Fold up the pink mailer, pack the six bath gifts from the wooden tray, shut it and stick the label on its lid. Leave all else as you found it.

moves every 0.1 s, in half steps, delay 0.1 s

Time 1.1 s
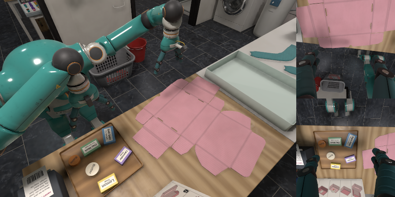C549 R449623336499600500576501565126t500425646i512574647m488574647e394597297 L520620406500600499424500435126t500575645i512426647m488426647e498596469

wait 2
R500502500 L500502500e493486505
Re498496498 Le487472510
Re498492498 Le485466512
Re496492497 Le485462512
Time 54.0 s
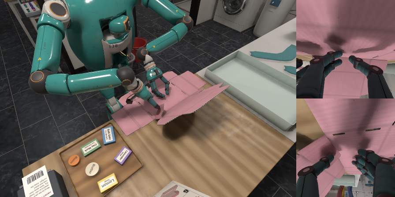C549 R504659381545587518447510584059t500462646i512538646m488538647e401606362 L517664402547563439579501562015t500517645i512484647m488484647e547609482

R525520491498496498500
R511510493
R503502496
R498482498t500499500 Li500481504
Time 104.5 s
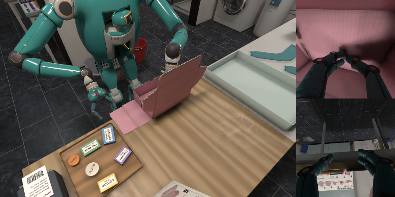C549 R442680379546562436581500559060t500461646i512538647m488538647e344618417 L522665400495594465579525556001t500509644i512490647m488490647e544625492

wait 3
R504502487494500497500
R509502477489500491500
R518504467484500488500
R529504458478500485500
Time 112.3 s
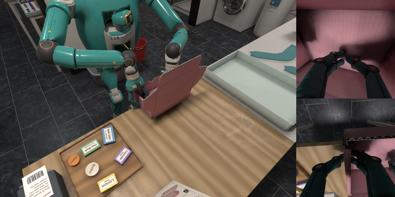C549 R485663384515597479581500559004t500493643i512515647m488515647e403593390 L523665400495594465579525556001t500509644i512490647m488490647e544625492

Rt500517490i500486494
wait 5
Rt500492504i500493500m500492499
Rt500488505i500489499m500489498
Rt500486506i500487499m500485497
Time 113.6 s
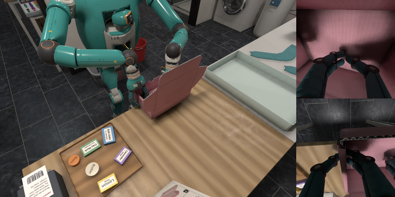C549 R487662385516597480580499560008t500481649i512506648m488506648e403592390 L523665400495594465579525556001t500508644i512490647m488490647e544625492

R491504491
Rt500509496i500505498m500505499
Rt500512493i500509498m500508498
Rt500515491i500510498m500510498
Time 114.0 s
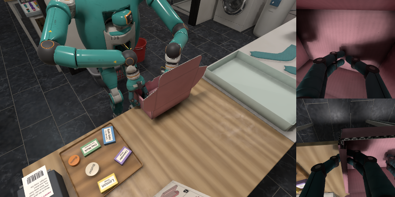C549 R486662385516597479580499559006t500487646i512510647m488510647e403593390 L523665400495594465579525556001t500508644i512490647m488490647e544625492

Rt500514492i500505498m500504498
Rt500510495i500498499m500497498
Rt500505499i500489500m500489499
hold
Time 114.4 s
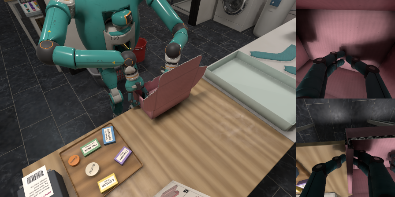C549 R485663384515597479581500559006t500494642i512517646m488517646e402592390 L523665400495594465579525556001t500509644i512490647m488490647e544625492

Rt500494504 Lt500523506i500499500m500499500
Rt500492504 L501504506506500499500t500532504i500491500m500490500
Rt500491505 L496472502508500497500t500535504i500490500
Rt500493503 L496442501512500496500t500532502
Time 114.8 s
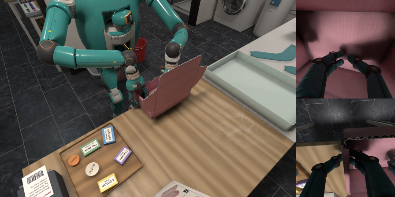C549 R486662385516597480580499559008t500487647i512511647m488512647e403592390 L522664400496594467579523557017t500521647i512486647m488486647e544624491

Rt500500501 L494420501516502496500t500508499
Rt500507496 L489420495509502507500t500486498
Rt500514492 L482428482493504527500t500480498
Rt500516490 L462438456477504543500t500483498
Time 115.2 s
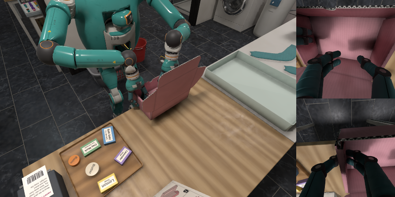C549 R486662384515597479581500559007t500484648i512508646m488508645e403592390 L520647400492596473579523557036t500534647i512480647m488481647e544616484

Rt500518488 L438450429467504555500
Rt500519488 L420470413465504555500
Rt500519490 L414488410472502548500
Rt500517493m500494498 L412500411479502539500
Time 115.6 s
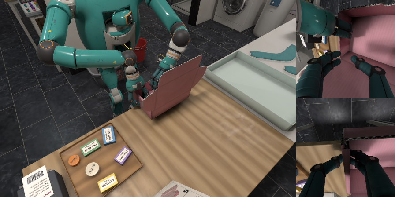C549 R486662384515597479581500559005t500491643i512512647m488512646e403592390 L505637383456577454564563545024t500521646i512480647m488480647e539618481

L414508412485502528500
L435514436490502519500
L466518468492502513500
L488524487495500509500
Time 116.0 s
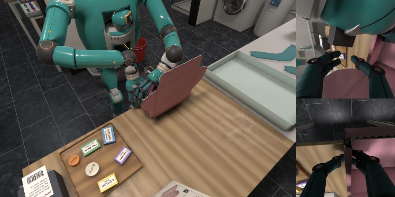C549 R486662384516597479581500559004t500493644i512514648m488514647e403592390 L489638368441562449551578537024t500521645i512480647m488480647e525618471

L498528496
L498528500
L498528500
L500522500
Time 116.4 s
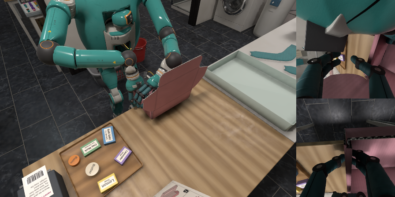C549 R486662384516597479581500559004t500493644i512514648m488514647e403592390 L488643367439560448548580536024t500521645i512480647m488480647e523620472

L500518500
L500520502
L500522500
L500522500t500504501
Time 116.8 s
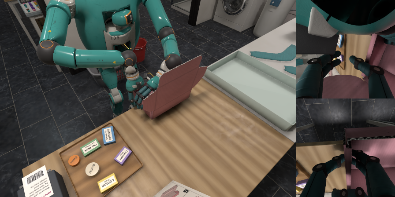C549 R486663384515597479581500559004t500493644i512514648m488514647e403592390 L488645367440560447549580535019t500517644i512480647m488480647e522620472

Lt500506502
Lt500508502
Lt500509503
Rt500500501i500497499m500497500 Lt500510503
Rt500500502i500487496m500487497 Lt500511503
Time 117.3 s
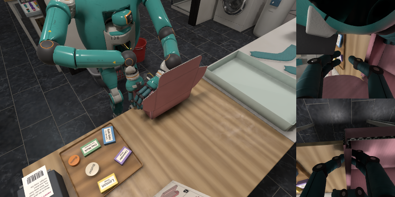C549 R486663384515597479581500559005t500493644i512514648m488514647e403592390 L488646367440561448549579536018t500516644i512480647m488480647e522620472

Rt500500502 Lt500512503
Rt500503501 Lt500512502
Rt500507498 Lt500513502
Rt500511495i500490496m500490497 Lt500513502
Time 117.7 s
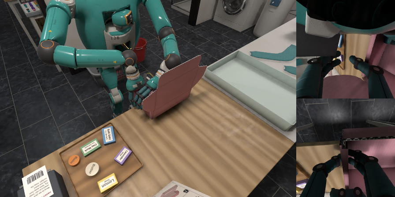C549 R486662385516597479581500559005t500488647i512511648m488511647e403592390 L488645367440561448549579536020t500517645i512480647m488480647e522620471

Rt500514492 Lt500513502
Lt500513502
hold
Rt500505498
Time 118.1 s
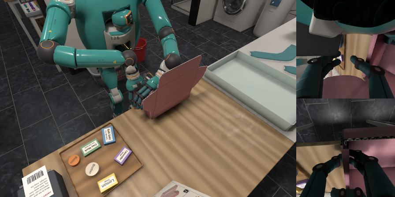C549 R486662385516597479581500559004t500490646i512511648m488511648e403592390 L487645367440561448550579536023t500520645i512480647m488480647e522620471

Rt500508496 Lt500512502
Rt500511495
Rt500514493 Lt500512502
Rt500508496i500497498m500496498 L502522502t500514502i500499500m500498500
Rt500515493i500486494m500485494 L502506502t500516502i500497500m500497500
Rt500526485i500477488m500476488 L502484502
Rt500532479i500470484m500469483 L504464503500500500500t500513501i500498500
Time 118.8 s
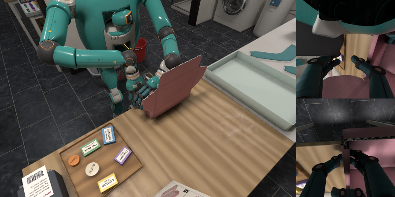C549 R486663385516597479580499559005t500490646i512512647m488511648e403593390 L487645366440561448550579536027t500524646i512479647m488479647e522620471

L507450505501500496500t500506500
Ri500472485m500471484 L521456525508500487500t500492499
Rt500532478i500473485 L549474552515500476500t500488499
L581484580518498469500t500489499
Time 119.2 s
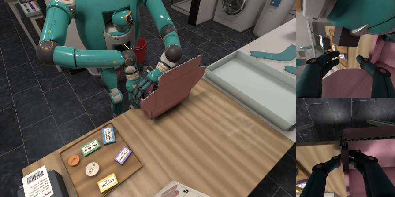C549 R486662384516597479581500559003t500490645i512510647m488510647e402592390 L490636369444566450553575538040t500535647i512477647m488478647e526617471

L602490604518498469500t500494499
R507500493 L608496615518500469500
R516498480 L604498618520500469500
R526496466 L593500613520498471500
